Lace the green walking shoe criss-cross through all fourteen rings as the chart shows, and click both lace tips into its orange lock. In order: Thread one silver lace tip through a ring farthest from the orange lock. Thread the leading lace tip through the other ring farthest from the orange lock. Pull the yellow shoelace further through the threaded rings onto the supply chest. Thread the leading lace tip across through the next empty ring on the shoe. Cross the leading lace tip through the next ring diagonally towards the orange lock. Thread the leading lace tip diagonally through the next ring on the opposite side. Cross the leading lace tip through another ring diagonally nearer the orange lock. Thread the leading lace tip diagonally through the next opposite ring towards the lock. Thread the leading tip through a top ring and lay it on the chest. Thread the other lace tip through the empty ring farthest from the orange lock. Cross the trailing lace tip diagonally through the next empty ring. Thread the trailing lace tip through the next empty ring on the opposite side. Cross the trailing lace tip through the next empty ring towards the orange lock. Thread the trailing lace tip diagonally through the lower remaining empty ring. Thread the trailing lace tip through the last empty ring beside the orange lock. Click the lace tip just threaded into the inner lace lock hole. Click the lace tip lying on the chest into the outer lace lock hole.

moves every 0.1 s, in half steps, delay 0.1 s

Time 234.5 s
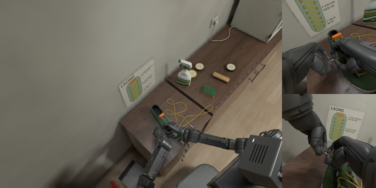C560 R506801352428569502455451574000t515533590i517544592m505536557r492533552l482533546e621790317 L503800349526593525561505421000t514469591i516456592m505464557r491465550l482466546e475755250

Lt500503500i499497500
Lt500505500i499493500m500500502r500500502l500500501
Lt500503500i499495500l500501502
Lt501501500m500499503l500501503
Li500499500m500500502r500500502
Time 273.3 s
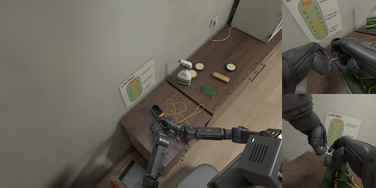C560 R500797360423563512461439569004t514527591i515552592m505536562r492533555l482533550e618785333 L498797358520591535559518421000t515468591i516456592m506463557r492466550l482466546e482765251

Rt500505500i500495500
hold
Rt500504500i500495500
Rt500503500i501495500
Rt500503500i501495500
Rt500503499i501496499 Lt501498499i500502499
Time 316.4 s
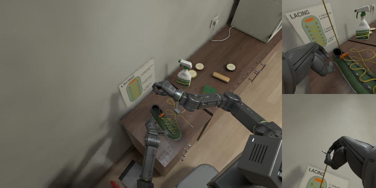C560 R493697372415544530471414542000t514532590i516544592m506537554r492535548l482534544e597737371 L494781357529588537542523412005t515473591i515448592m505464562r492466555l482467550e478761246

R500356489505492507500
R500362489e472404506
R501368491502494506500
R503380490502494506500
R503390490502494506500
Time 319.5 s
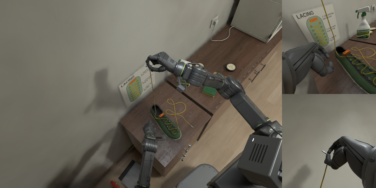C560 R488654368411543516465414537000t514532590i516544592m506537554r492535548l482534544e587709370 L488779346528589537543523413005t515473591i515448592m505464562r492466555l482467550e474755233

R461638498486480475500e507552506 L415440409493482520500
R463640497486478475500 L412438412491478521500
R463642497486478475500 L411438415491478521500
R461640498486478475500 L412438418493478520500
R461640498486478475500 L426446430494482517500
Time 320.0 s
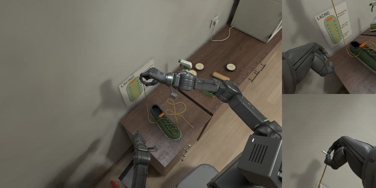C560 R479683367419558499446425538000t514532590i516544592m506537554r492535548l482534544e588719370 L469767328511593536551526418005t515473591i515448592m505464562r492466555l482467550e470739216

R463640497488478475500 L445458446495486515500
R466642494491478476500e493532492 L468474467
R471642492492478475500 L485486484
R479642489497478475500
R483642485501476476500
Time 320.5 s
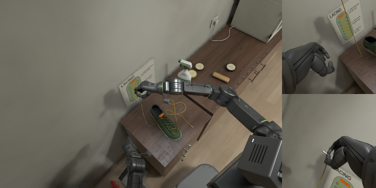C560 R472709366430569484430438535000t514532590i516544592m506537554r492535548l482534544e587725369 L459761319501594534555528421005t515473591i515448592m505464562r492466555l482467550e470731210

R489644478506476476500
R494644474508474476500
R496644474508474476500
R498642473509474475500
R499644475509474475500
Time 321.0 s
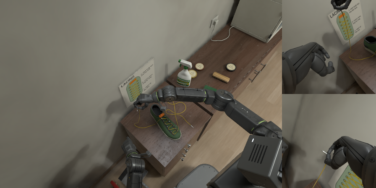C560 R469739362447581475416450520000t514532590i516544591m506537554r492535548l482534544e585733366 L459761319501594534555528421005t515473591i515448592m505464562r492466555l482467550e470731210

R500644472510472477500
R509642473509470475500e468534461
R519640471509470475500e472532462
R536636471511468472500e481530469
R550632470511466472500e486532471
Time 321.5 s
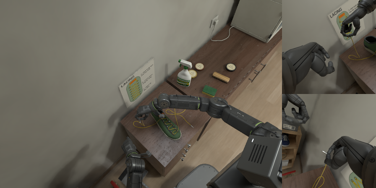C560 R470772356469591472406467497000t514532590i516544591m506537554r492535548l482534544e579743358 L459761319501594534555528421005t515473591i515448592m505464562r492466555l482467550e470731210

R562630472511464472500e493532477
R570624470511464472500
R575624471510462470500
R574622469510464470500
R570616464509468473500
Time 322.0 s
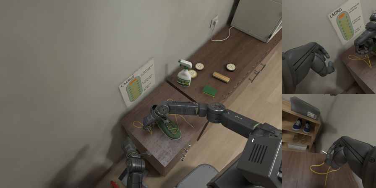C560 R482796351492596473404485475000t514532590i516544591m506537554r492535548l482534544e579748355 L459761319501594534555528421005t515473591i515448592m505464562r492466555l482467550e470731210

R564608460508474477500
R553594454505482485500
R542580454503490492500
R528562461
R517548476e498512484
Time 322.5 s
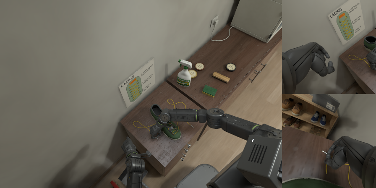C560 R494819342510597478409500458000t514532590i516544591m506537554r492535548l482534544e580757349 L459761319501594534555528421005t515473591i515448592m505464562r492466555l482467550e470731210

R508530488t500502499i500499499m500500502r500500501l500500501
Rt500497500i499505500m500500505l500499503
Rt500494500i499508500m500499507r500499505
Rt500493500i499508500m500500503r500499503l501498503
Rm499500502l501499503
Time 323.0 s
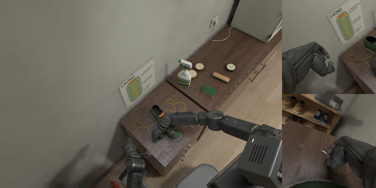C560 R496824340510597478409500458000t514530590i515548591m506537558r492535550l482533546e579757348 L459761319501594534555528421005t515473591i515448592m505464562r492466555l482467550e470731210

Rt500498500m499500503r500500502
hold
R503496501m500500502
R503486501r500500502l500500501
R502474499
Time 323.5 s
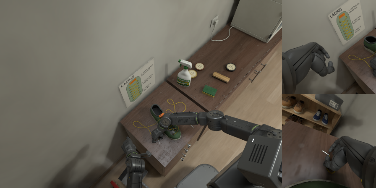C560 R495824340510597478409500458006t514526590i515553591m505536562r492534554l482532549e580757348 L459761319501594534555528421005t515473591i515448592m505464562r492466555l482467550e470731210

R504464499
R504462500l500501500
R504472500
Rr500499500
hold
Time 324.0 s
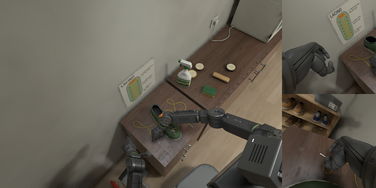C560 R495818340510597478409500458006t514526590i515553591m505536562r492534555l482533550e582756351 L459761319501594534555528421005t515473591i515448592m505464562r492466555l482467550e470731210

hold
hold
R510478505 Lt500501500i500499500
R518456514
R533426530501504502500
R550404545501510502500e567466573
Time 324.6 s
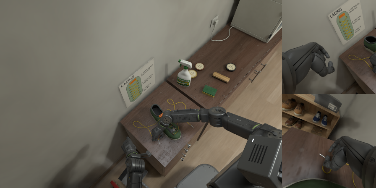C560 R496816341510597478409500458006t514526590i515553591m505536562r492533555l482533550e583755353 L459761319501594534555528421006t515474591i515447592m505464562r492466555l482467550e470731210

R565398556501522504500e593462579
R576404563500532506500e612462577
R582416567501542508500
R582424567502548510500 L504496499
R582430567502550510500 L503478497500504500500
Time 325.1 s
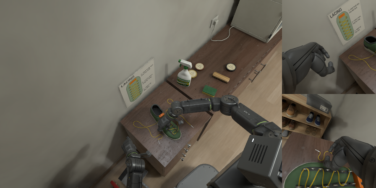C560 R510796353502598479403497476006t514526590i515553591m505536562r492533555l482533550e607747370 L459761319501594534555528421006t515474591i515447592m505464562r492466555l482467550e470731210

R582432567502550510500 L505460496497508499500
R582432567504550509500 L526446505495520498500
R584434566504550511500 L550450519492528497500
R585434570504550511500 L581478537492534497500
R589438573503550512500 L603512550492536497500
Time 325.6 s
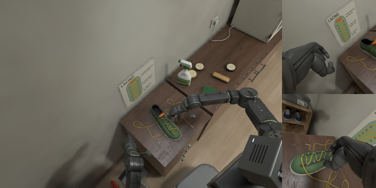C560 R525782367488598484401490511006t514526590i515553591m505536562r492533555l482533550e631742374 L464754321506595531547525415006t515474591i515447592m505464562r492466555l482467550e469731214

R593440578503550512500 L615538558492536497500
R597442578503548512500 L621550562492536497500
R600444581503548514500 L624552563493534498500e502564592
R603444582505548513500e602458475 L624552563493534498500
R602446585505550513500e597450473 L624552563493534498500
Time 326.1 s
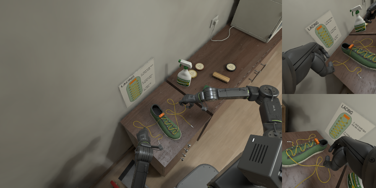C560 R544770383475596492412481544006t514526590i515553591m505536562r492533555l482533550e653735371 L487762332515596523525519405006t515474591i515447592m505464562r492466555l482467550e469744231

R599448582504548511500e587452470 L623552561493534498500
R583456569503540512500 L623552561493534498500
R565466552501530508500 L623552561493534498500
R540478530502518506500 L623552561493534498500
L623552561494532500500
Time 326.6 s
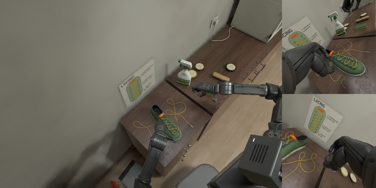C560 R560762397467594502429474565006t514526590i515553591m505536562r492533555l482533550e666728366 L509771343519597514504514401006t515474591i515447592m505464562r492466555l482467550e473753247

L623554561494532500500
R502498499500502500500 L621554562494532500500
L615560558494532500500
L605566555494532500500
L589578547494530502500
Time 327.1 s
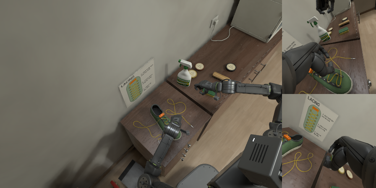C560 R563761399466594504432472568006t514526590i515553591m505536562r492533555l482533550e667727365 L536784357522598503479508403006t515474591i515447592m505464562r492466555l482467550e486761271

L573586538494530502500
L555594530494526502500
L539596523496524501500
L528598517496522501500
L520598514496522501500
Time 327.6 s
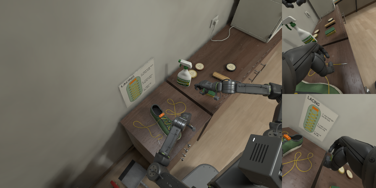C560 R563761399466594504432472568006t514526590i515553591m505536562r492533555l482533550e667727365 L549800364520598495461503408006t515474591i515447592m505464562r492466555l482467550e495764279

L515588511496518501500
L512574508498516501500
L508546503
L504524500
hold
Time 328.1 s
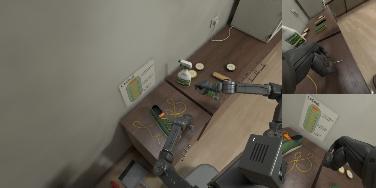C560 R563761399466594504432472568006t514526590i515553591m505536562r492533555l482533550e667727365 L553817366518598490449500414006t515474591i515447592m505464562r492466555l482467550e503767283

L499502498501500502500
hold
hold
hold
hold
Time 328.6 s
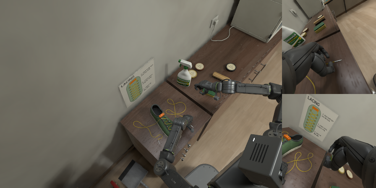C560 R563761399466594504432472568006t514526590i515553591m505536562r492533555l482533550e667727365 L553818367518598490449500414006t515474591i515447592m505464562r492466555l482467550e503767284

R499498496
R496498495 L498498494
hold
hold
L499498496
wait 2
L507508495500502500500
L512518493500504500500
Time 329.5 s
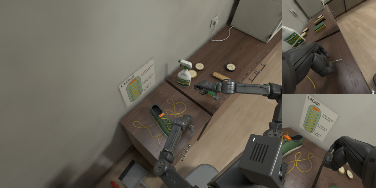C560 R562761399466594504432472568006t514526590i515553591m505536562r492533555l482533550e667727365 L553818366518598490449500414006t515474591i515447592m505464562r492466555l482467550e503767283

L516526492500506500500
L514528492500506500500
L510526494
L505522496
L500516496
